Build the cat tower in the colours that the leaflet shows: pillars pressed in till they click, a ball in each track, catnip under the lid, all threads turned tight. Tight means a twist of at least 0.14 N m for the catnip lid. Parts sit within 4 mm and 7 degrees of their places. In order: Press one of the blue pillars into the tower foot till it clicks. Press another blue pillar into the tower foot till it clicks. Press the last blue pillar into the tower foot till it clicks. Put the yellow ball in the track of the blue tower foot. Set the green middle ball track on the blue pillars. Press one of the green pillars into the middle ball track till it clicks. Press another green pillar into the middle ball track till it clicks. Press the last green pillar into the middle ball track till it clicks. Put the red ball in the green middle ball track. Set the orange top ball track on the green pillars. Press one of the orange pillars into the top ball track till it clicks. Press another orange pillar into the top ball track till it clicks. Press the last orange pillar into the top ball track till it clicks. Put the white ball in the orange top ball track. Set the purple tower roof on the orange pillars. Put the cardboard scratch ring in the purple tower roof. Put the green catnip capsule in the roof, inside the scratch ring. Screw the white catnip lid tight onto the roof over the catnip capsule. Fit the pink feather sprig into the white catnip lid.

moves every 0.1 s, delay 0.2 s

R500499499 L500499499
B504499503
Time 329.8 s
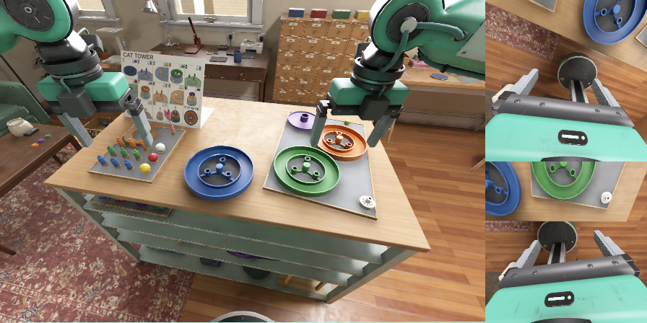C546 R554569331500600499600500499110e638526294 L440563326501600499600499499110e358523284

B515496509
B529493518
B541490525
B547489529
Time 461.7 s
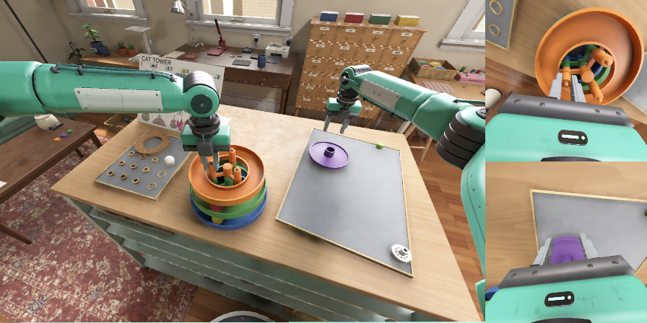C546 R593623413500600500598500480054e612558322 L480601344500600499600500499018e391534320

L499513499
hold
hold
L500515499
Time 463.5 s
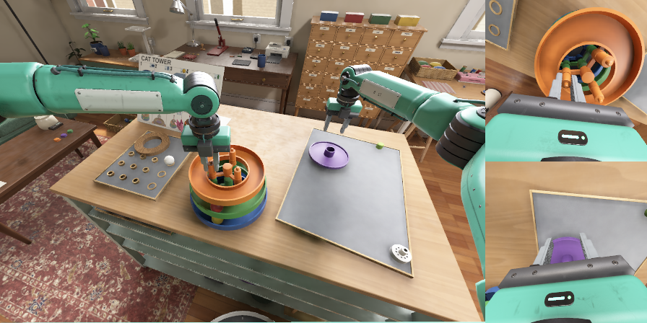C546 R594623413500600500598500480054e612557321 L480602344500600499600500499018e391534319

L499499499499500500515
Le501497500
hold
hold
L500493499
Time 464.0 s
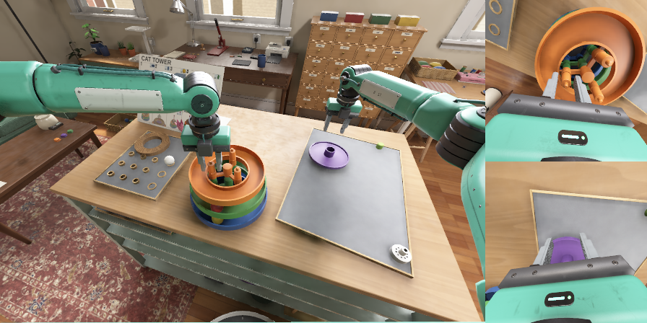C546 R594623413500600500598500480054e612557321 L480602344500600498600500499033e391534319

L500480499
L493470504
L483468512
L471478522
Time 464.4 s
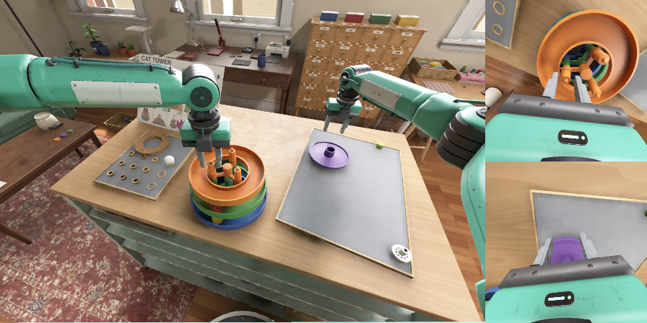C546 R593623413500600500598500480054e612557321 L480596344500600498600500499033e391532319

L462494530501499500500
L457510533501499500520
L457518533e482514492
L459522531e486514494
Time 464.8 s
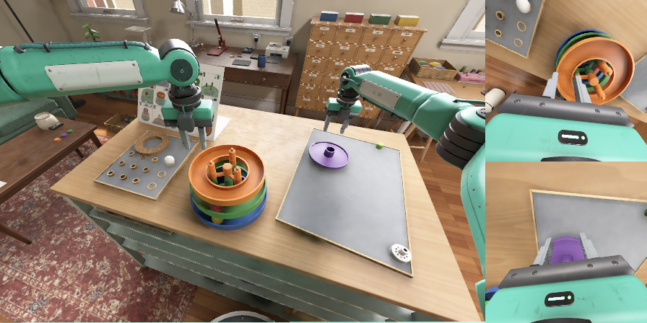C546 R593623413500600500598500480054e612557322 L468590354500600499600500500033e385530315

L460523531e489515496
L461526530e491519498
L462529530e493519499
L464531528e496519501
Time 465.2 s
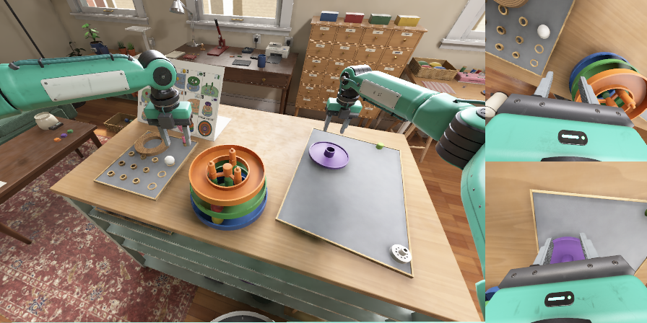C546 R594623413500600500598500480054e612558321 L451600368500600499600500500053e378537311

L467532526e499519503
L474533520e501518504
L482531513e502516504
L490526507e503513504
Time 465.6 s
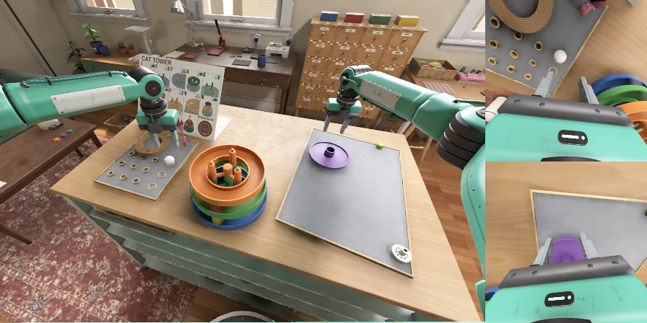C546 R594623413500600500598500480054e612558321 L437613380500600499600500500053e375544311

L496519502
L499511500
L501504499
hold
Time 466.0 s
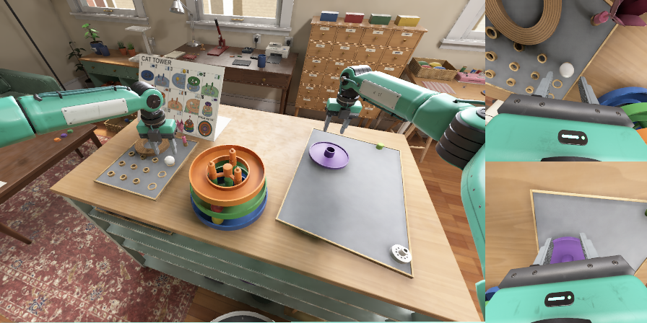C546 R594623413500600500598500480054e612558321 L433624383500600499600500500053e375549311

hold
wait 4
L501498498
hold
hold
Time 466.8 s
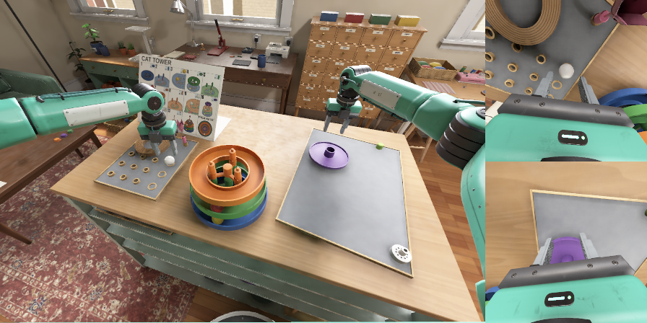C546 R594623413500600500598500480054e612558321 L433624383500600499600500500053e375550312

hold
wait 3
L499508499
L499517500501501500500
L499521500
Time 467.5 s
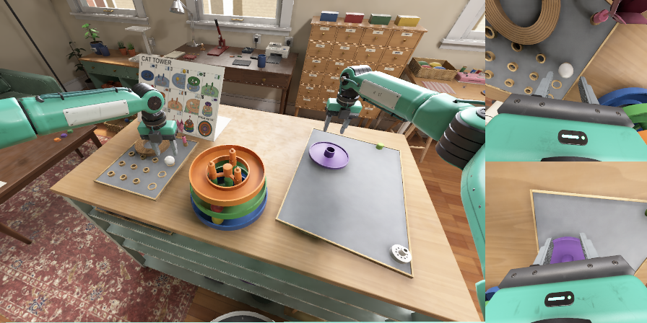C546 R594623413500600500598500480054e612558321 L433624383500600500600500500053e375550312

L500520500
L500515499
L500510499
L500504499
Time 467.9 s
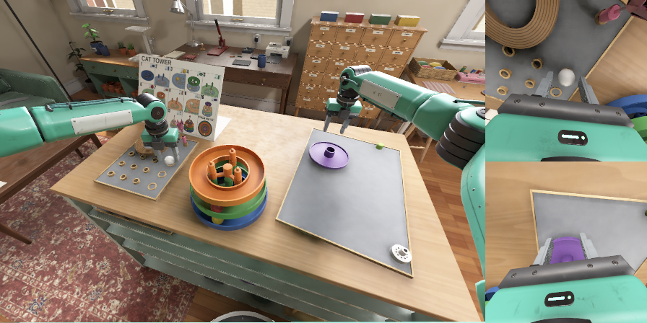C546 R594623413500600500598500480054e612558321 L433633383500600500600500499053e376554312

hold
hold
L500499499500500500478
hold
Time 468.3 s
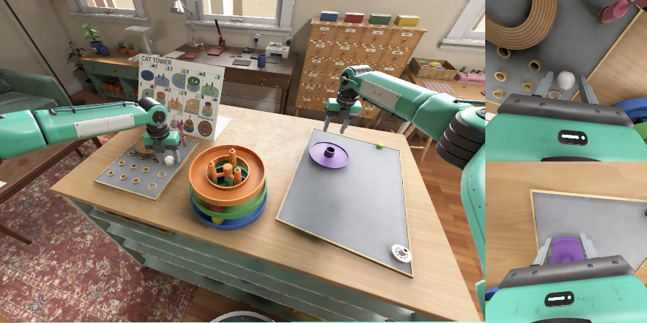C546 R594623413500600500598500480054e612558321 L433635383500600500600500499053e376555313

hold
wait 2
L500498499500500500494
hold
hold
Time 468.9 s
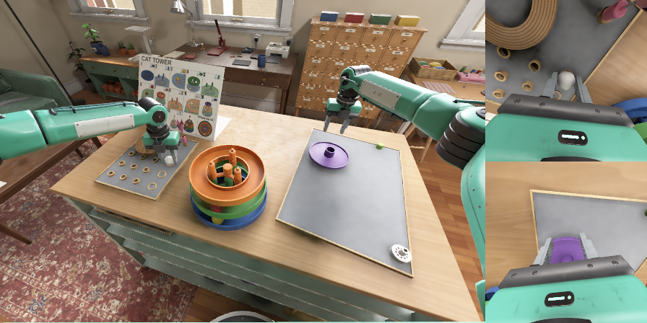C546 R594623413500600500598500480054e612558321 L433635383500600500600500499035e376555313

hold
L500491498e503493502
L502481496e501488500
L509469490500502500500e499485498
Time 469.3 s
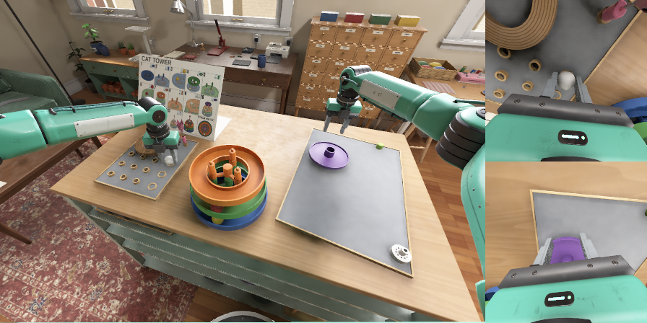C546 R594623413500600500598500480054e612558321 L433635383500600500600500499034e376555313

L516462482500503500500
L522461475500504500500
L526462471500505500500
L529464468500505500500
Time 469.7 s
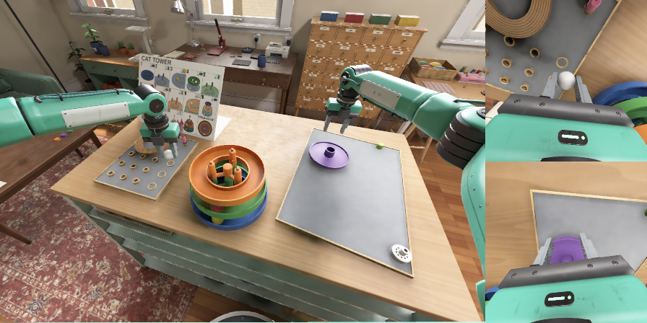C546 R594623413500600500598500480054e612557321 L438622378500600501600500496034e375549311

L530466466499505500500
L532468465499506500500e508483503
L532470464500506500500e509482503
L533472463500506500500e510484504
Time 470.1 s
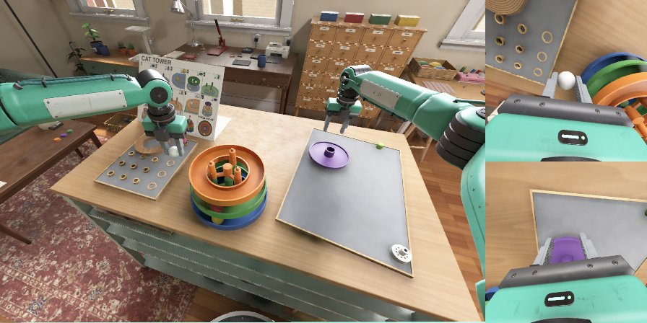C546 R594623413500600500598500480054e612558321 L449607365500600500599500489034e374542310

L534474462499506500500e512486506
L535475462499506499500e514485507
L535478462499506499500
L535480461500506500500
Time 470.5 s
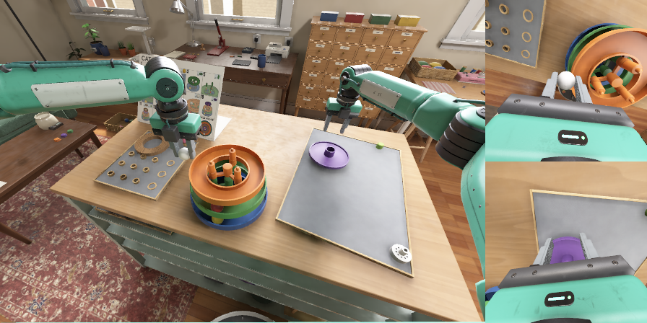C546 R594623413500600500598500480054e612557322 L463596350499600500598501480034e378535311

L536485460500505500500
L535494461500504500500
L531506465499504499500e524496513
L520518477e517503511
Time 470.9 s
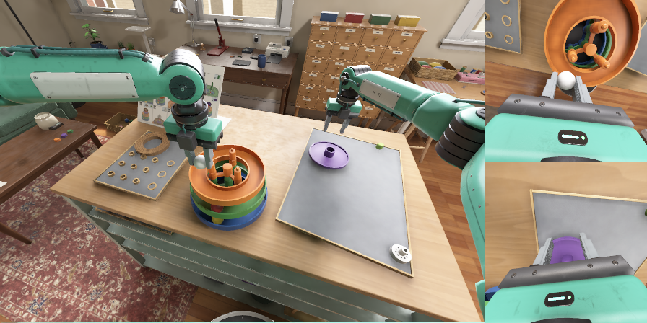C546 R593623413500600500598500480054e612558322 L478589334499600501596501472034e385528314

L508526489
L501524496500501500500
L499516498
L499507499
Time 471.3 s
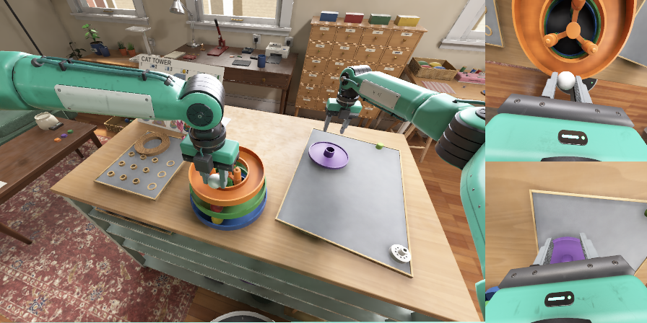C546 R593623413500600500598500480054e611558322 L485597326500600500595500469034e393529319

hold
hold
hold
hold
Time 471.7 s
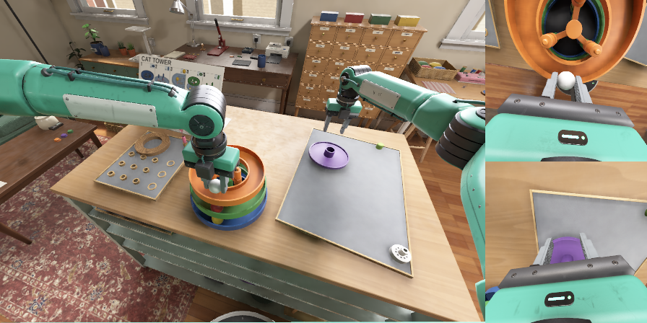C546 R593623413500600500598500480054e612558322 L485600326500600500595500469034e393531320

hold
hold
L499500499
hold
hold
L499499499
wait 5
L500507498
L500514498
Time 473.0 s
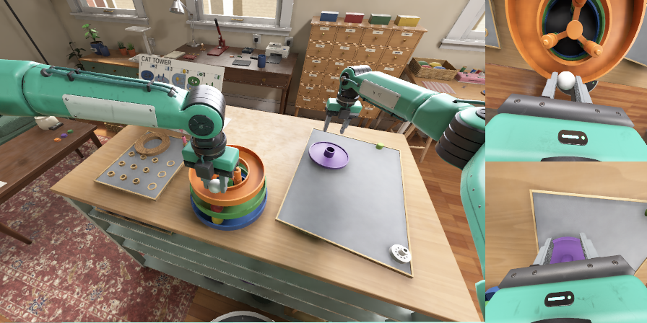C546 R593623413500600500598500480054e612558322 L485600326500600500595500469034e393531320

L500516498
L500512499500500500512
L500507499
hold
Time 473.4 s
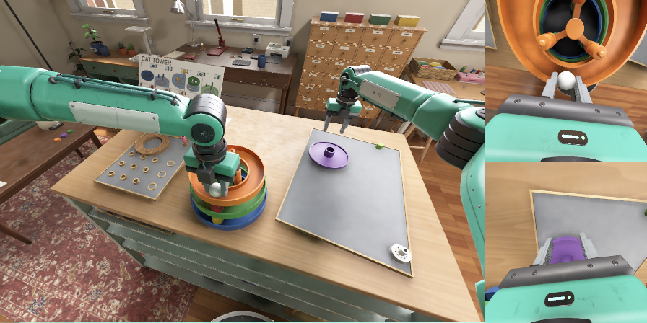C546 R593623413500600500598500480054e612558322 L485605326500600500595500469034e393534321

hold
hold
L499499499
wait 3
R495496487 L499486499
R491493474 L497474501
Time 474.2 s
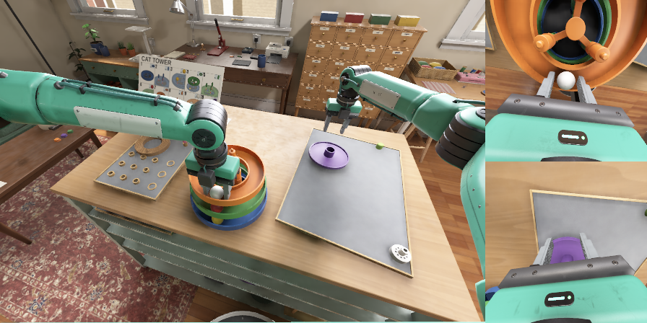C546 R593623413500600500598500480054e612558322 L485607326500600500595500469046e394535321

R488489462500499500500 L487467510501499500500e487485488
R485489456e530490479 L476469520500498500500e478489484
R485494459 L465478530500497500500e473499483
R487500468 L460489535500496500500e472505484
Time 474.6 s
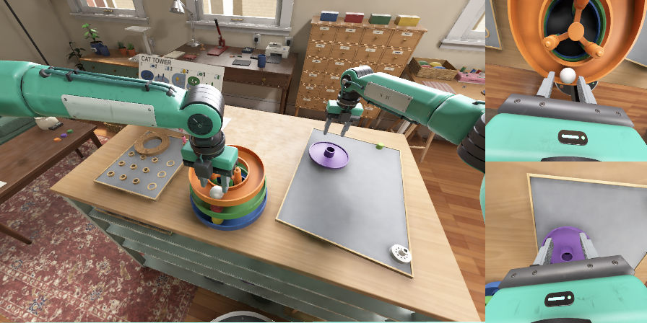C546 R590621405500600501598500480054e620555316 L483598327500600500595501469046e391531318

R492508481 L457498537500496500500e475509485
R497510492 L458500538500496500500e478509486
R500508497 L458503537500496500500e482509488
L458504537501496500500
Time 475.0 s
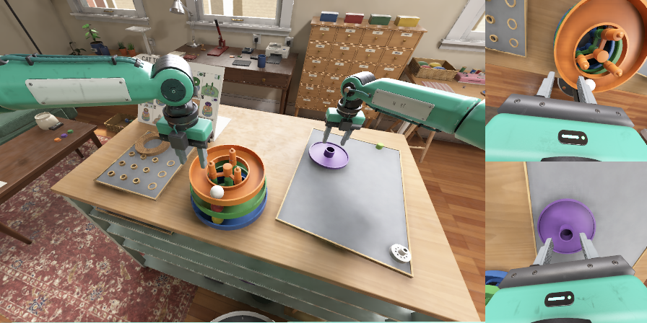C546 R586621392500600501598500481054e629553310 L468592342500600500597500474046e380532312

L458505536501496501500
L459507536500496501500
L459508536500496501500
L459509536501495500500
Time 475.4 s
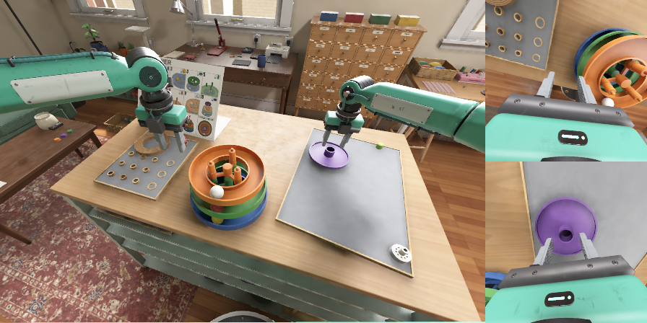C546 R586623391500600500598500481054e629554309 L451594358500600500598500480046e372535306

L459510536501495500500e498507500
L459511536501496500500
L460511536501496501500
L461512535501496501500
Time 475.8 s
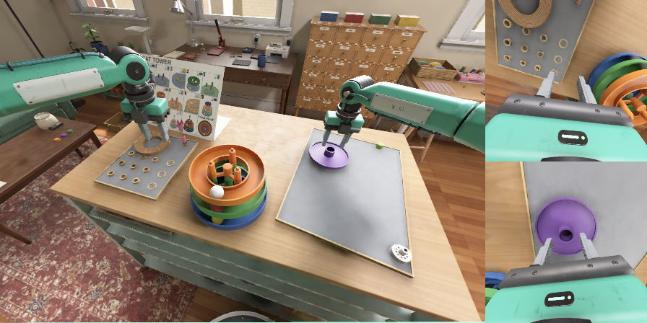C546 R586623391500600500598500481054e629554309 L434598374501600500599499486046e370539305

L461513535500496500500
L461515536500496500500e513510513
L462517536501496501500e516510515
L463518534501496501500e519513518
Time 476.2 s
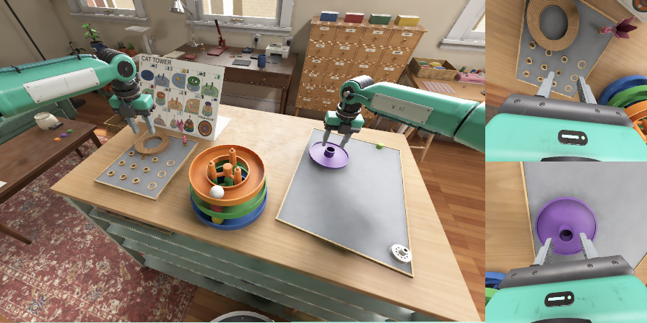C546 R586623391500600500598500481054e629554309 L417604389501600500600499492046e371543307

L465521532501497500500e522517521
L469524529501497500500
L477526522
L486526514501499501500
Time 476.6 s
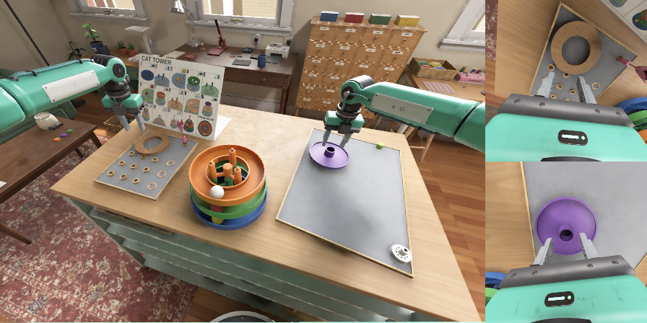C546 R586623391500600500598500481054e629554309 L401612404501600499600499497046e378548313

L494521506
L499515501
L501507499
hold
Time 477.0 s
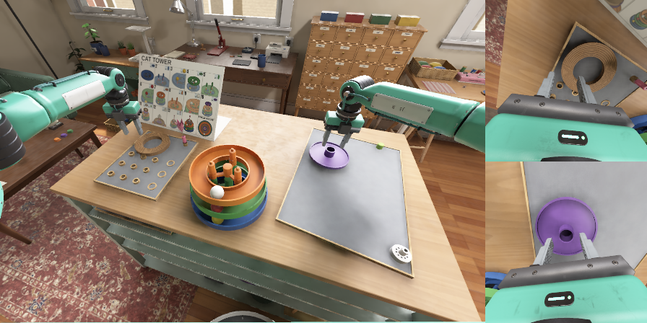C546 R586624391500600500598500481054e630554309 L394623411500600500600500499046e384555318

hold
hold
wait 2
L502498498
hold
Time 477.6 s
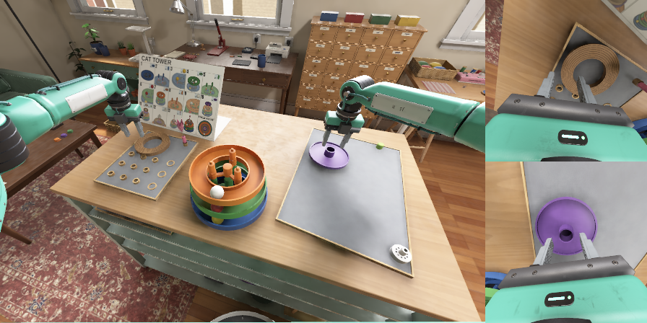C546 R586623391500600500598500481054e629554309 L394625411500600500600500499046e384556318

hold
hold
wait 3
R500507499
R500515499
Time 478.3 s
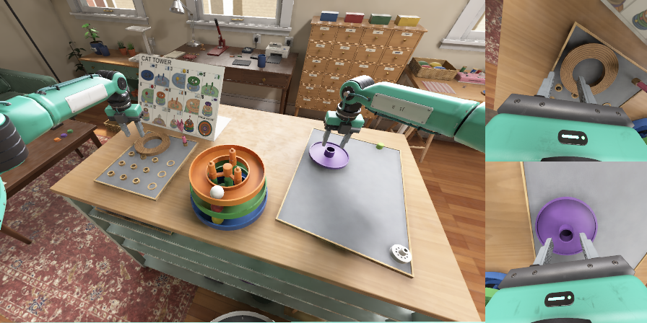C546 R586623391500600500598500481054e629554309 L395625411500600500600500499046e384556318

R500520499
R500519499
R500514499
R500509498
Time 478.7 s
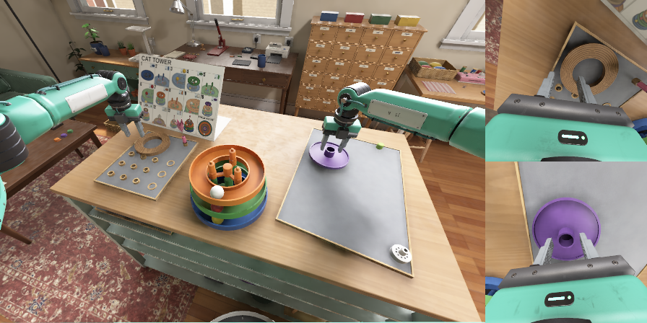C546 R586630391500600500598500481054e629557309 L395625411500600500600500499046e384556318

R500504498
hold
hold
R500499499500501500460
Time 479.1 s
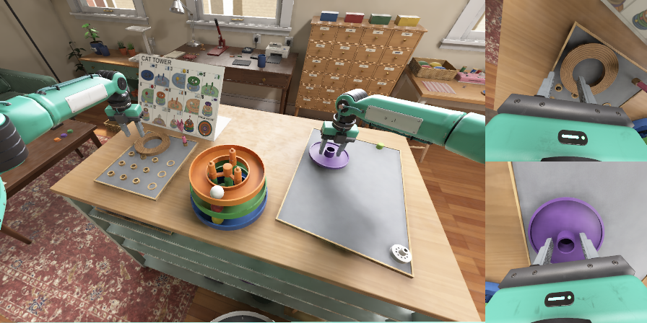C546 R586634391500600500598500481054e629559310 L395625411500600500600500499046e384556318

R500499499500501500460
R500499499500500500460
R500499499500500500490
R500499499500500500490
R500499499500500500490
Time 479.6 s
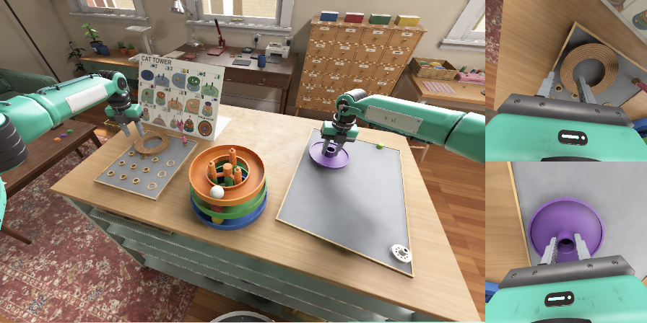C546 R586634391500600500598500480035e629559310 L395625411500600500600500499046e384556318

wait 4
R499491499
R497481498
R490469494500499500500
R481463489
R472460485500498500500
R465463482e494481503
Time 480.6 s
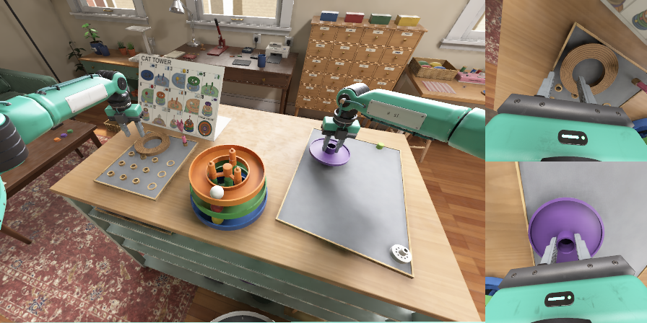C546 R584627390500600500598500481035e629556309 L395625411500600500600500499046e384556318

R460467480500498500500
R458469479500498500500
R457471478500498501500
R457473478500498501500
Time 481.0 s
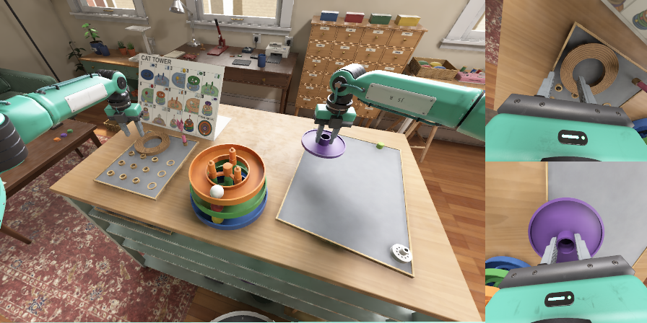C546 R571611384500600500599500483035e628548310 L395624411500600500600500499046e384556318

R455476478499498500500
R455477478500497500500
R454478477500497500500
R454479477e476485513
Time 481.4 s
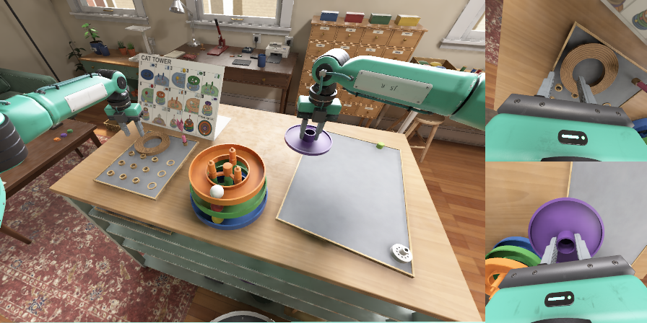C546 R552600376500600500599500486035e622543313 L395624411500600500600500499046e384556318

R454479477500498500500
R455481477500498500500
R454482477500498501500
R453483477500498501500
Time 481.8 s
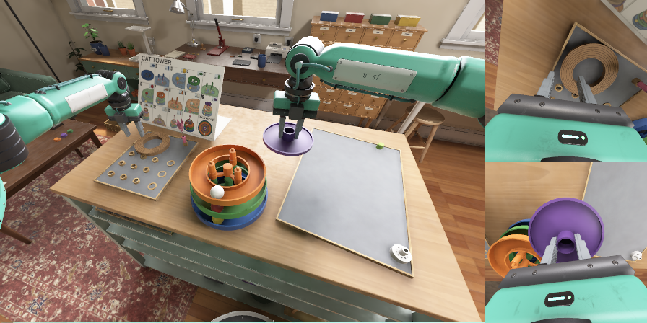C546 R533593367500600501599500489035e613537318 L395625411500600500600500499046e384556318

R453485476500498501500
R453486476500498500500
R454488477500498500500e462489510
R457492478e463491509
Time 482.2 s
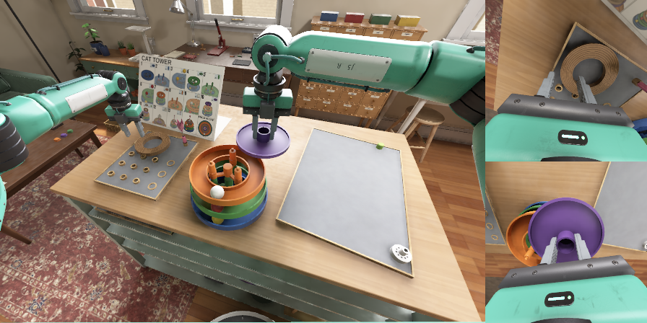C546 R513586358500600501600500492035e601533324 L395625411500600500600500499046e384556318

R465499482500499501500e470496507
R473504486500499501500
R485509491
R495510496
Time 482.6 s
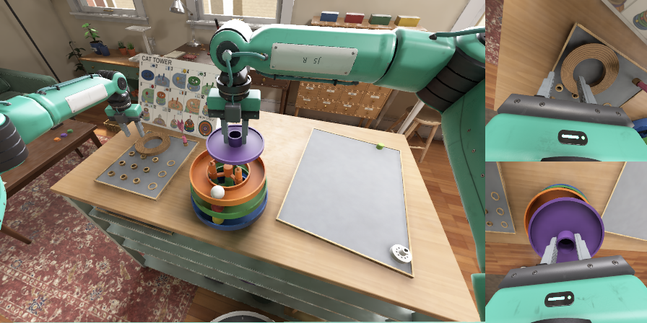C546 R495583349500600501600500494035e586529327 L395625411500600501600500499046e384556318

R500507498
hold
hold
hold
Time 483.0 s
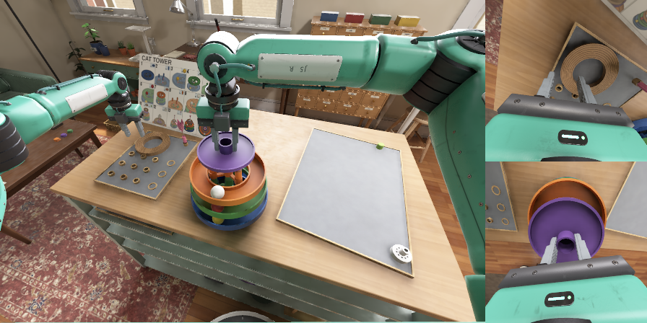C546 R491587347499600500600501494035e583530328 L395625411500600500600500499046e384556318

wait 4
R502504499
R503509499
R503511499
R502508499
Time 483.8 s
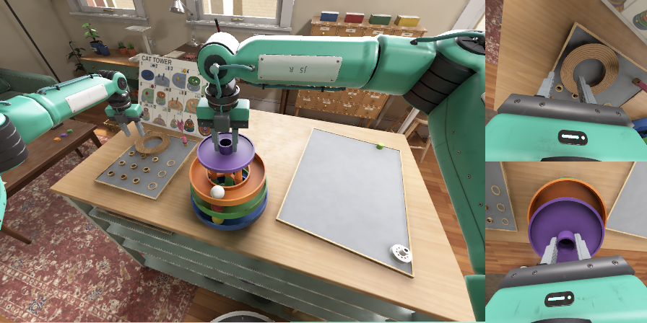C546 R491588347499600501600501494035e583531329 L395625411500600500600500499046e384556318

R501508498
R501509498
R501510499
hold
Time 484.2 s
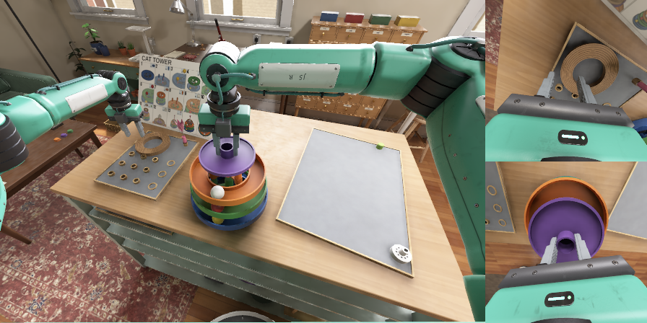C546 R491591347500600500600500494035e583533329 L395625411500600501600500499046e384556318

hold
hold
R501501499
R501494499
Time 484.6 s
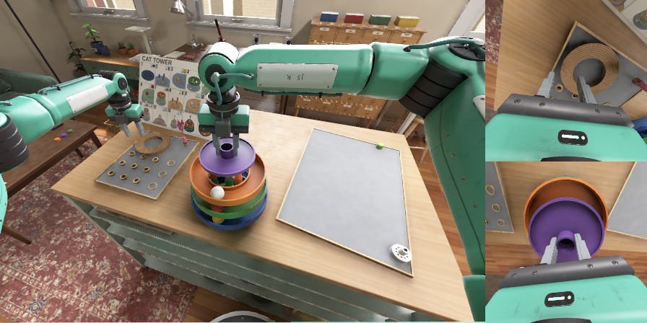C546 R491591348501600500600499494035e582533330 L395625411500600501600500499046e384556319

R501489499
R501486498
hold
R501496498
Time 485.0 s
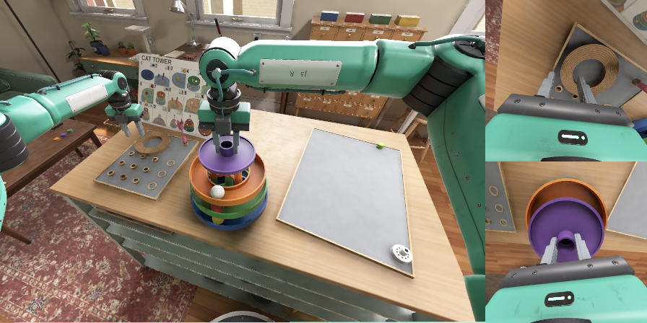C546 R491588347499600500600501494035e583532328 L395625411500600500600500499046e384556318

hold
hold
hold
hold
